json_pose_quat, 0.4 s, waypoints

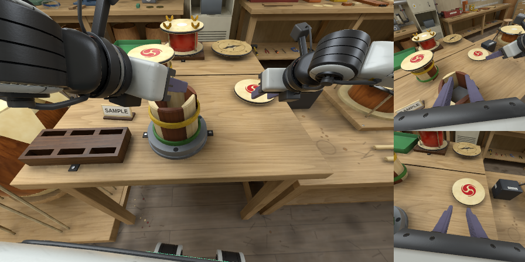R 580 -166 104, 66 8 -75, 11 -99 -1, 42. L 454 91 205, 77 -27 -58, -33 -95 0, 36. Base. Head 6 49. Camera 147 7 402, 65 6 -76, 10 -100 0
{"right": {"position": [0.580, -0.166, 0.104], "rotation": [0.025, -0.933, -0.049, -0.356], "gripper": 0.042}, "left": {"position": [0.454, 0.091, 0.205], "rotation": [0.077, 0.877, -0.147, 0.452], "gripper": 0.036}, "base": [0.000, 0.000, 0.000], "head": [0.098, 0.860]}

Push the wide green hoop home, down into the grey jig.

{"right": {"position": [0.594, -0.184, 0.108], "rotation": [0.024, -0.933, -0.048, -0.356]}, "left": {"position": [0.444, 0.058, 0.190], "rotation": [0.090, 0.871, -0.169, 0.453], "gripper": 0.038}}
